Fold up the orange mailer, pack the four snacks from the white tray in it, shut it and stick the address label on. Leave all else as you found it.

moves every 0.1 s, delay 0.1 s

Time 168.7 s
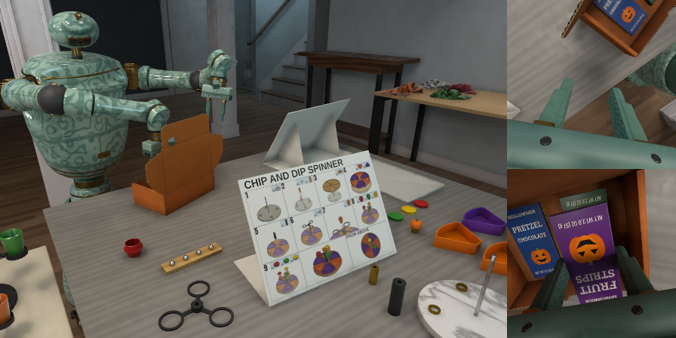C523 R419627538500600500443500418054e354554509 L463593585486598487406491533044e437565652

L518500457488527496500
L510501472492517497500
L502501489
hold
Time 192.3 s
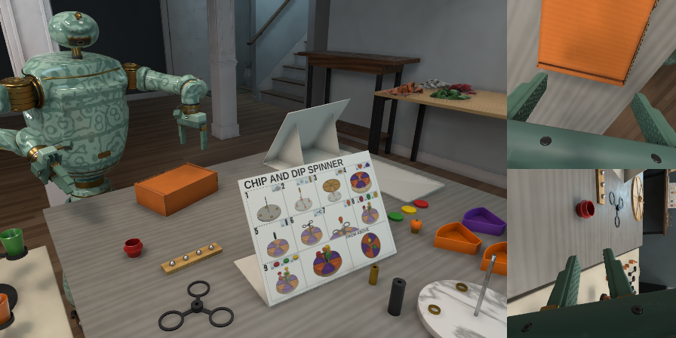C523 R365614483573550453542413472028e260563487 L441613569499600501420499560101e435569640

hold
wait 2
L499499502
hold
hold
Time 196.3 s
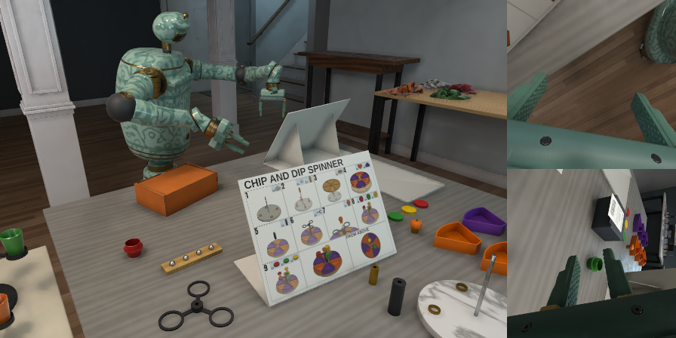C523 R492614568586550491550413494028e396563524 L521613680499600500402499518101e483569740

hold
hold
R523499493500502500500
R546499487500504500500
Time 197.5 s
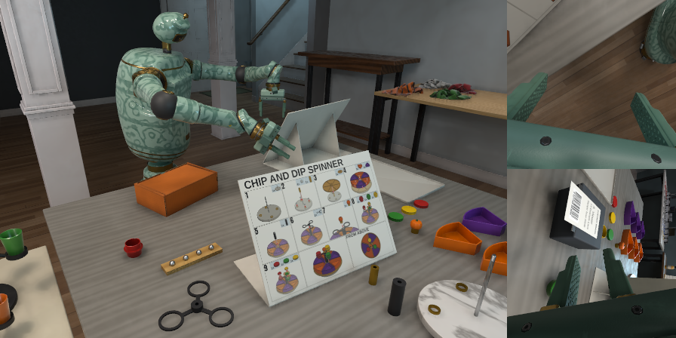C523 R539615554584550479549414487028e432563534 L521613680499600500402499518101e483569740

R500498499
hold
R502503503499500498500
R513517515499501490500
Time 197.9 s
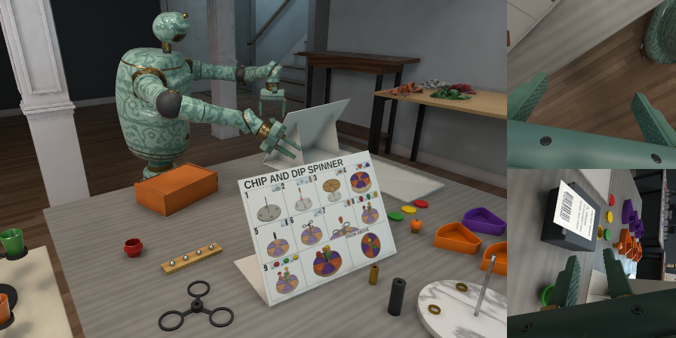C523 R540614554584550479548413487028e433564535 L521613680499600500402499518101e483569740

R525532528500501482497
R531541536500500477500
R530540536500500477500
R524529521500500483500e520540536
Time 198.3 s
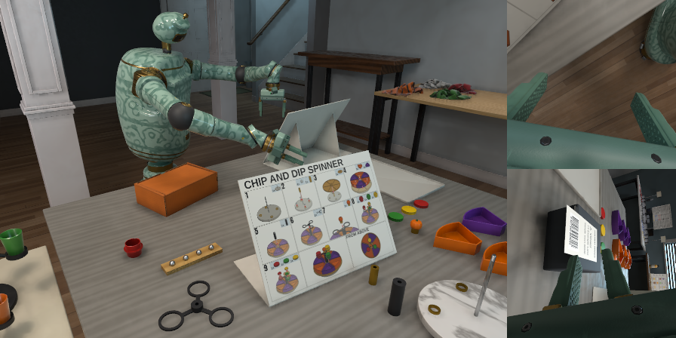C523 R551628565594528478525404488025e443584547 L521613680499600500402499518101e483569740

R520518503500500490500
R517508489500500495500
R513505485
R508501488
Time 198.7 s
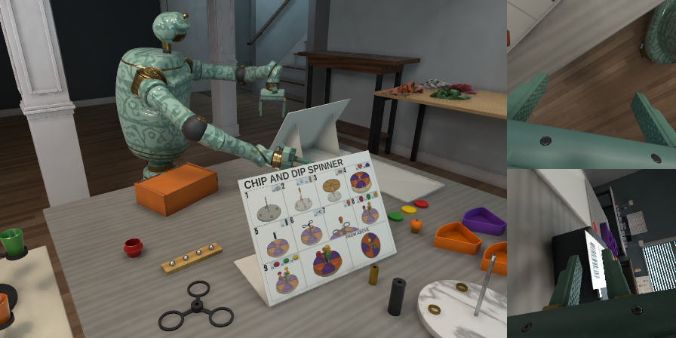C523 R559635565596515478512402488025e448590555 L521613680499600500402499518101e483569740

R503499494500500500474
hold
hold
hold
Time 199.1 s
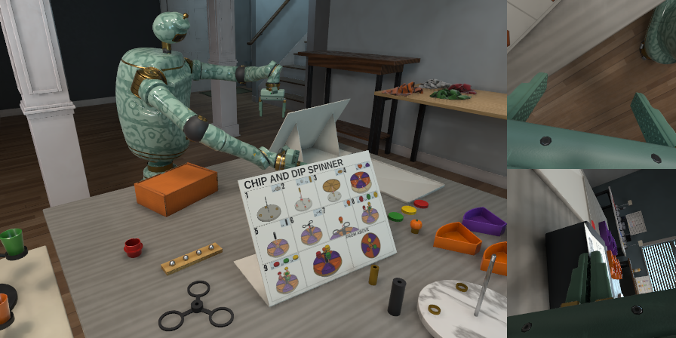C523 R561635563596515478512402488000e448590556 L521613680499600500402499518101e483569740

R499500500
R498492502
R496481504
R494469506502499502500
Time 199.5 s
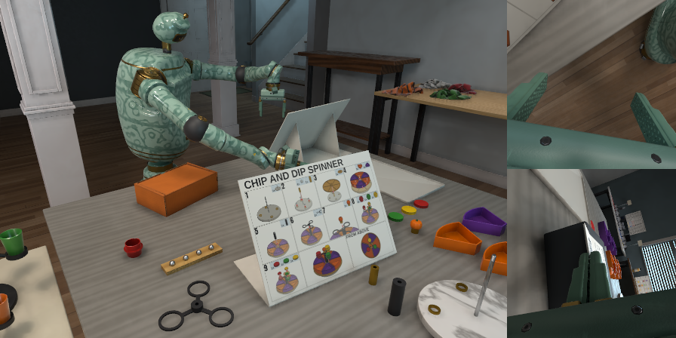C523 R560633564596515478512402488000e447588553 L521613680499600500402499518101e483569740

R493464508505499504500e495474482
R493456510509500507500e496466481
R492453512510500508500e495464483
R493468509507500506500
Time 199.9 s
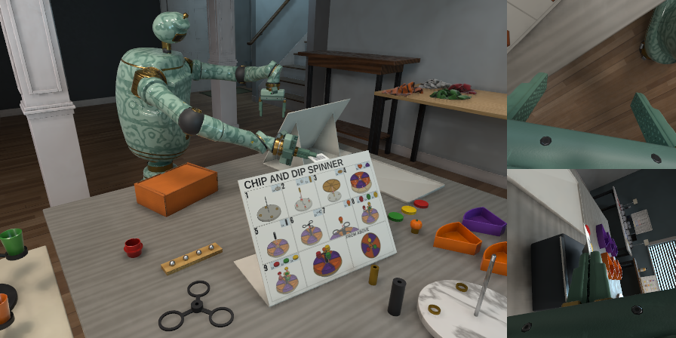C523 R558617567595523480519404479000e445576546 L521613680499600500402499518101e483569740

R497487504
hold
hold
hold
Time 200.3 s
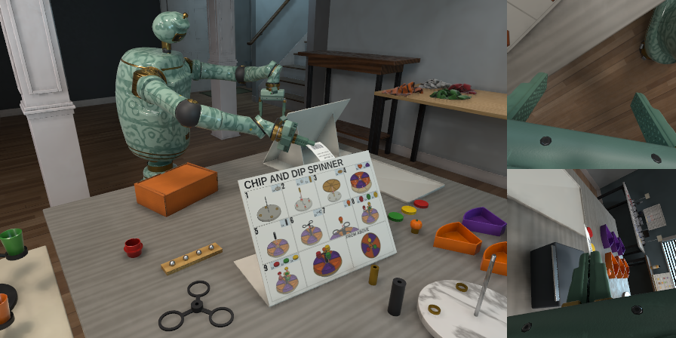C523 R557612569594528481523406475000e445573545 L521613680499600500402499518101e483569740

hold
hold
R500499500
R499498500
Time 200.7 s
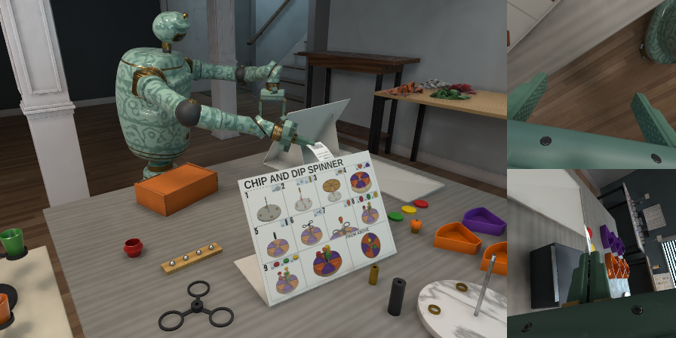C523 R557611569594528481523406475000e445573545 L521613680499600500402499518101e483569740

hold
hold
hold
B499499497
B494494490
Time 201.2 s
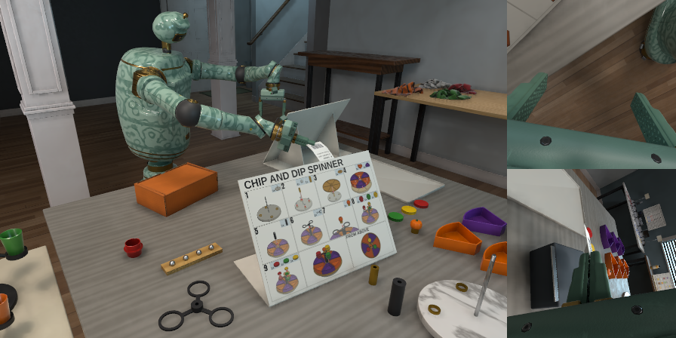C523 R556611569594528481523406475000e444573545 L521613680499600500402499518101e483569739

B488488479
B481482467
R498499498 B475477456
B469472448
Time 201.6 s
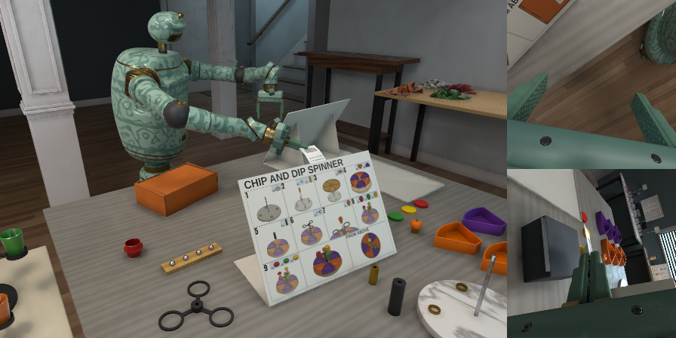C523 R542611551592528474521406473000e425573533 L515613665499600500403498525101e481569724

B465469440
B462466435
B460464432
B459464431
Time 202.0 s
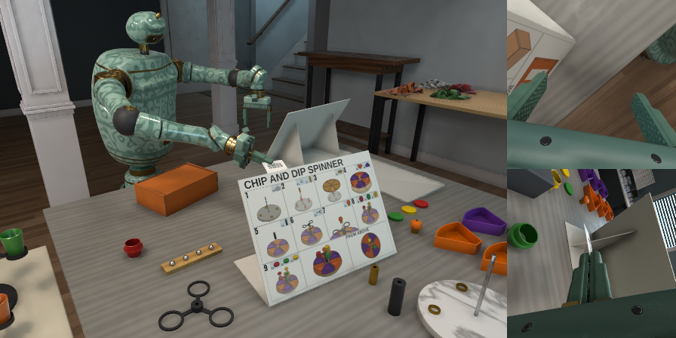C523 R503611513586528458516406470000e382573516 L496613629499600501409498542101e472569692

B460465432
B462466436
B466469442
B470473449
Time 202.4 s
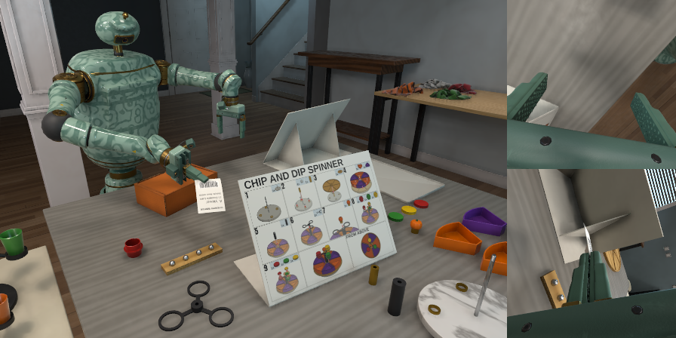C523 R453611481577528442509406468000e337573506 L468613596499600501419499558101e458569663

B476478458
B482483469
B489489481
hold
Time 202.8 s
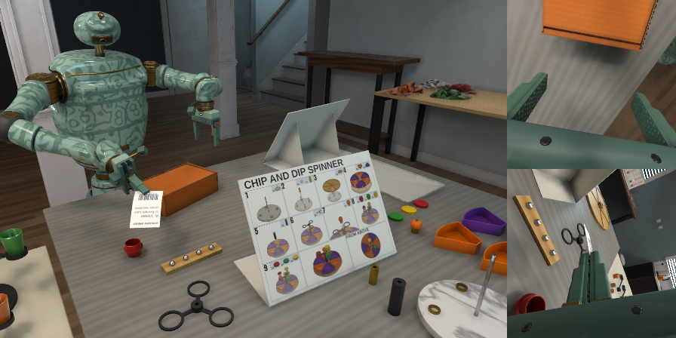C523 R422611466570528434506406466000e313573505 L450613579499600501426498567101e449569649

R500499501500500500500
hold
hold
hold
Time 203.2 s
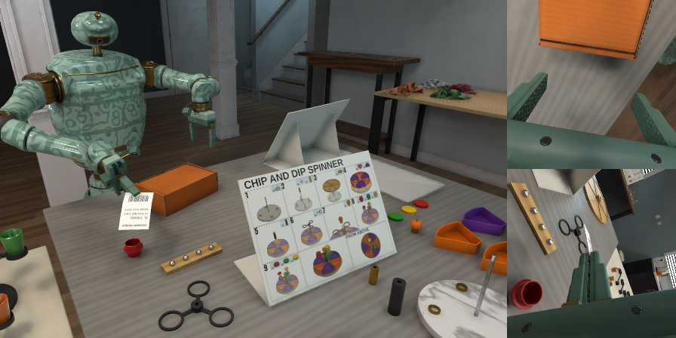C523 R420611465569528434506406466000e312573505 L449613578499600501426499568101e449569649

hold
hold
hold
hold
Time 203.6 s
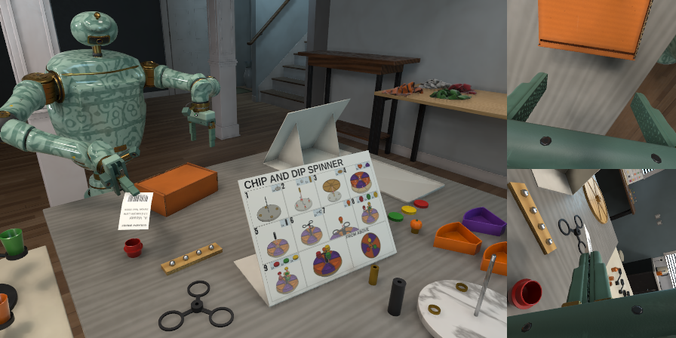C523 R420611465569528434506406466000e312573505 L449613578499600501426499568101e449569649

R498500527501492500500 L485496481500496499500
R497500555502485501500 L475494465499492499500
R495499567503482502500 L478494471499494499500
R495499567503481502500e487494498 L491497489
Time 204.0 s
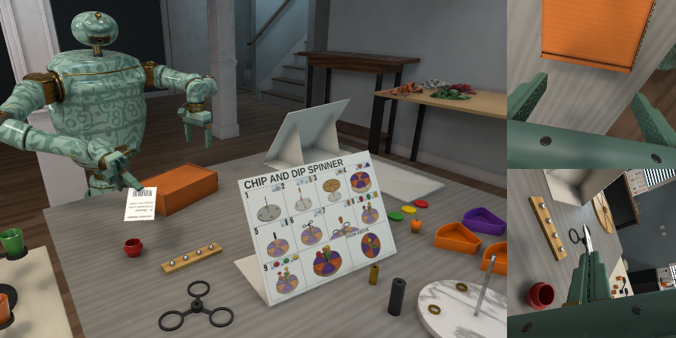C523 R420611480577530444511407466000e307573504 L443611569500600500422499562101e445567640

R497499569503480501500e491494498
R496500569503480501500
R495500568503481501500
R495499568503481501500
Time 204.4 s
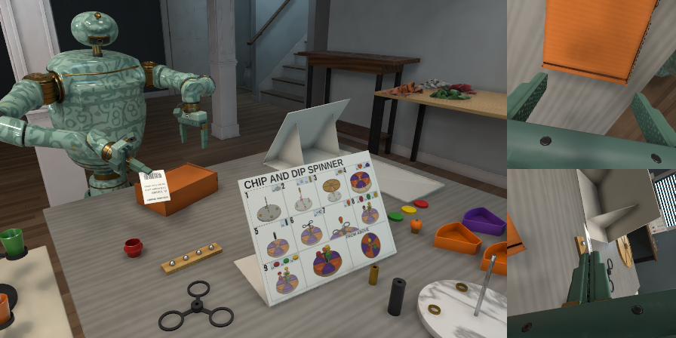C523 R419611508589534469523409466000e303571503 L442611569500600500421500562101e445567640

R495499569503480502500
R495499570503480502500e510496500
R494499569503481501500e514496501
R494499564503482501500
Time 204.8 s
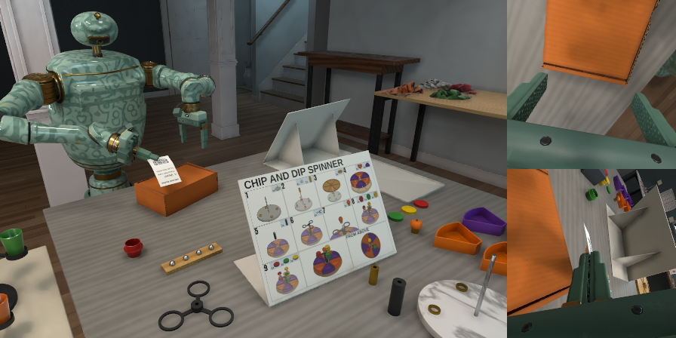C523 R417611537593537495534411470000e307571504 L442611569500600500421500562101e445567640

R495499541502488501500
R497500516
hold
R499500500500499500500
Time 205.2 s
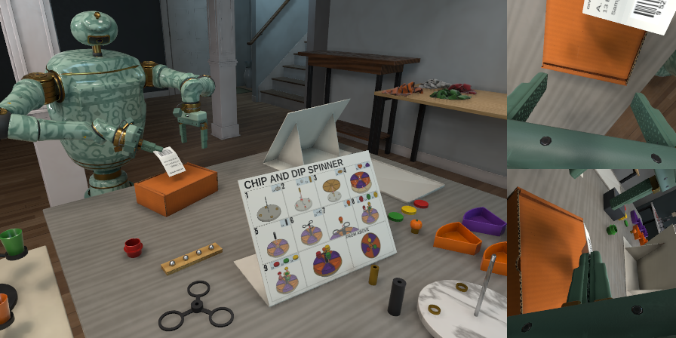C523 R416610551592537509538412473000e310571504 L442611568500600500421500562101e445567640

hold
hold
hold
hold
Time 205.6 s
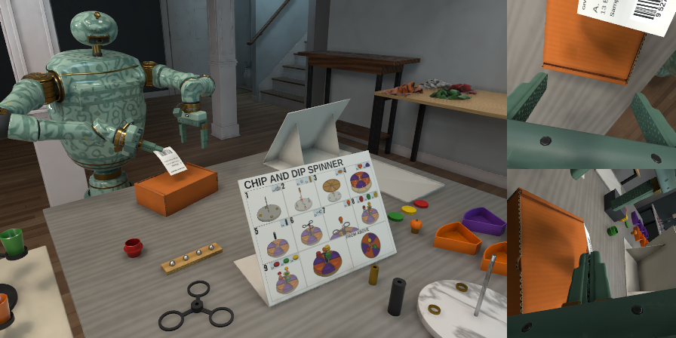C523 R417610552592538509539412474000e310570504 L442611569500600500421500562101e445567640

R498500499 L498500499
R497501498
hold
L498499499
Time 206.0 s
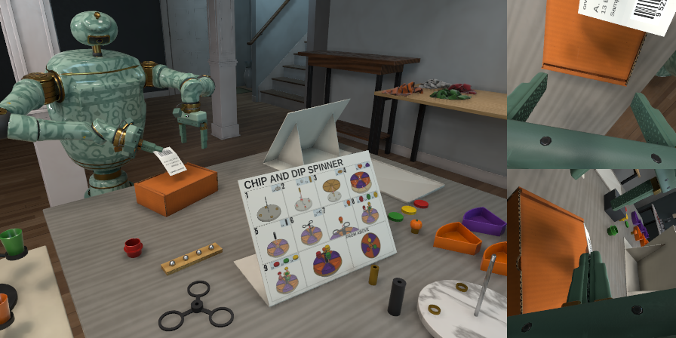C523 R416611551592538509539412473000e309571504 L442611568500600500421500562101e445567640

hold
hold
R508514503494500491500 L497503488497500502469
R515527506489500485500 L496507476493500505460
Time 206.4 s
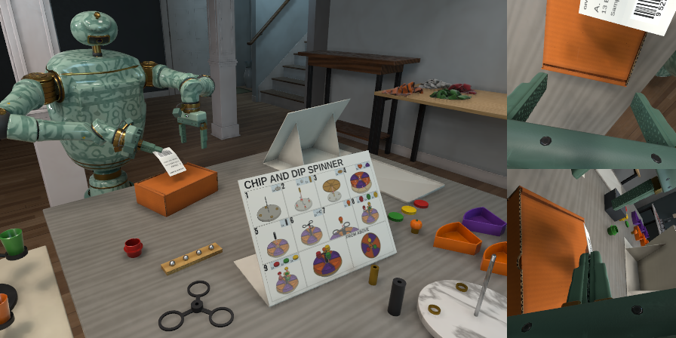C523 R418613551594534508535409476000e310574505 L442611567499600498421500562087e444567638

R511532505491500488500 L496510470491500506460
R503526502496500494500 L496509470491500506460
R497521503e500517506 L495509470491500506463
R495519503e500512504 L493512469491500506480
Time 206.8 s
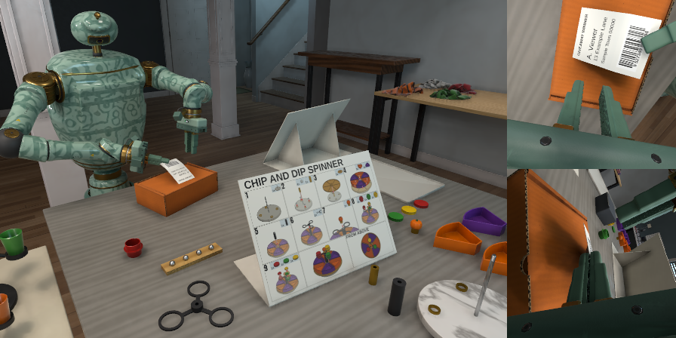C523 R420624553597524506525404484000e311589509 L440616554489599487421500562009e440573632

R495517502e499511504 L488522467493500504500
R495514502e499509504 L484529467495500503500
R496508502 L487521478
R498503501
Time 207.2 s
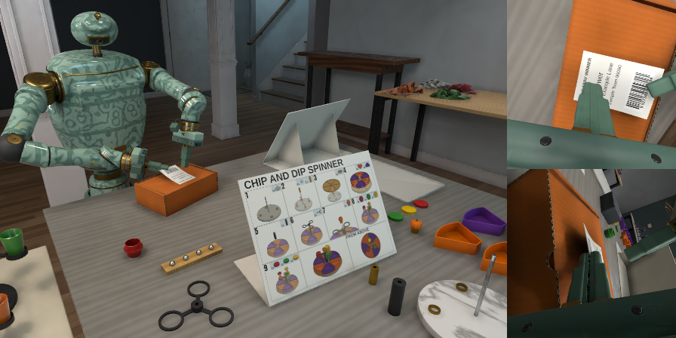C523 R419630554597524506525404484000e310592510 L435625542483597481422499562000e432578624

hold
R499500500
L498502499
L498511499
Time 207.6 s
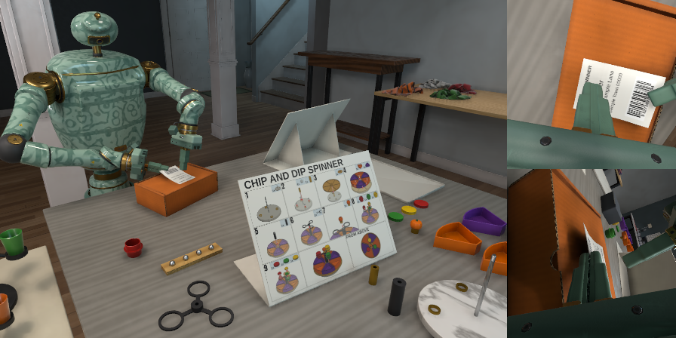C523 R419630554597524506525404484000e310592510 L435626542484597480421500562000e432578624

L499520500
L499519500
L499512500
L499508500
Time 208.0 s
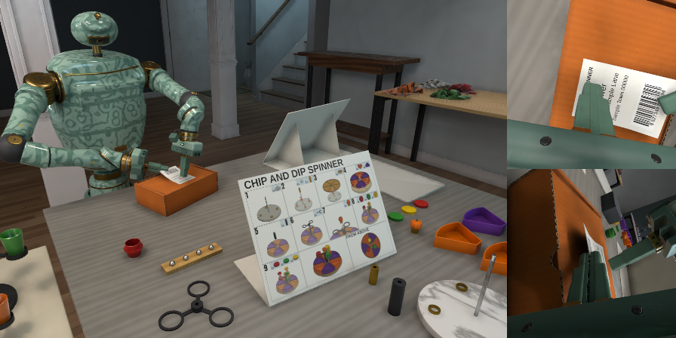C523 R419630554597524506525404484000e310592510 L435633542484597480421500562000e431582624

L499508500
hold
hold
hold
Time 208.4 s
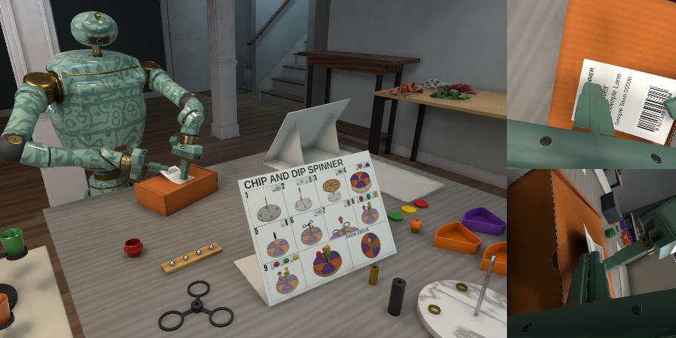C523 R419630554597524506525404484000e310592510 L435635542484597480421500562000e430583624

L499501500
hold
L499502500
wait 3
R499497500
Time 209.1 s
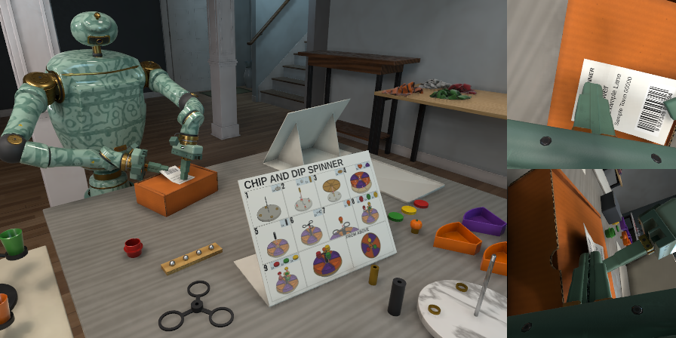C523 R419630554597524506525404484000e310592510 L435635542484597480421500562000e430583624

R499494500500500500510
hold
hold
hold
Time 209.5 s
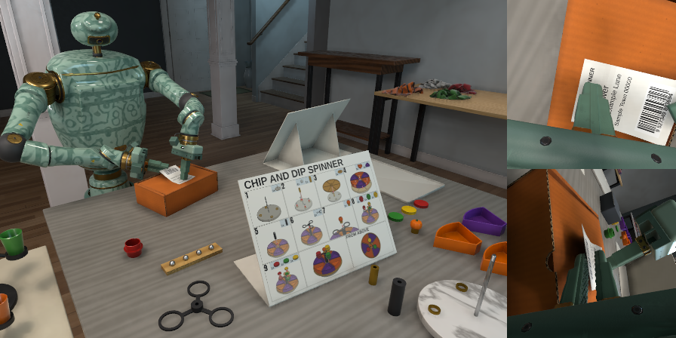C523 R419629554597524506525404484010e310592510 L435635542484597480421500562000e430583624

R497499501500501500500
R488499508500507505500
R477500516500514510500
R473505520499518514500 L499502500
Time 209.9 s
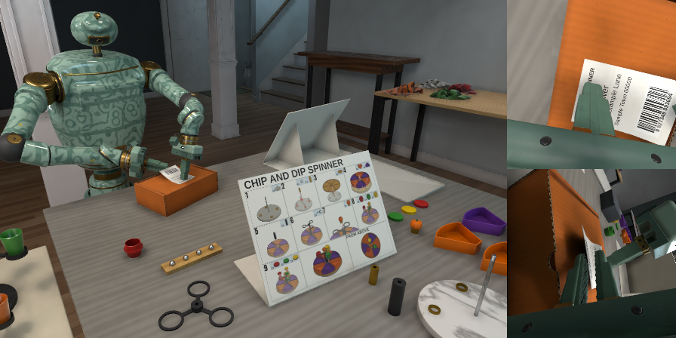C523 R416628557596529500528406482010e311593511 L435635542484597480421500562000e430583624

R476513518499520516500
R485526511499522518500
R493538504499525519500e528541539
R498542501499525519500e527539544
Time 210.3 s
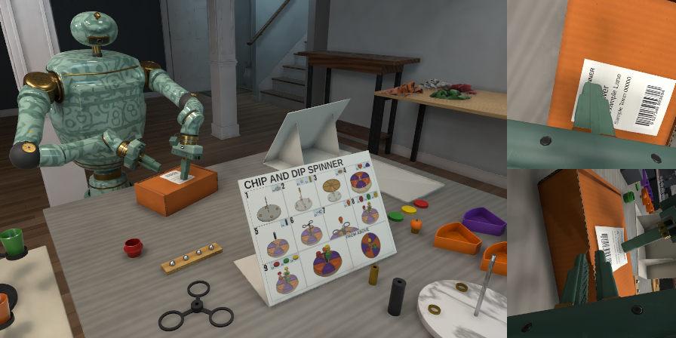C523 R408636563582550473543414472010e320607522 L435635542484597480421500562000e430583624

R500539500499522517500
R503528497499514511500
R506515494500507505500
R504506495
